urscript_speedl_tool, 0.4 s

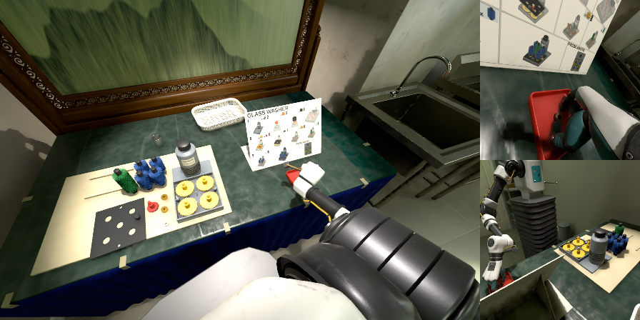R 309 740 502, -1 100 0, 43 0 90, 12, tips 19 27 107, 18 64 107, 6 44 64, -10 43 57, -22 42 52. Base. Head -32 49. Camera 745, 0 76 65, 100 0 0

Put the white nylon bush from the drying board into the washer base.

speedl(in_tool([0.012, -0.012, -0.073, 0.00, 0.00, -0.06]), a=5)
rq_move(212)
set_thumb([-0.003, 0.000, -0.002])
set_index([-0.002, 0.005, 0.000])
set_middle([0.000, -0.003, 0.022])
set_ring([0.000, -0.001, 0.014])
set_little([0.002, -0.006, 0.013])
set_base([0.000, 0.000, 0.000])
set_head([0.00, 0.00])
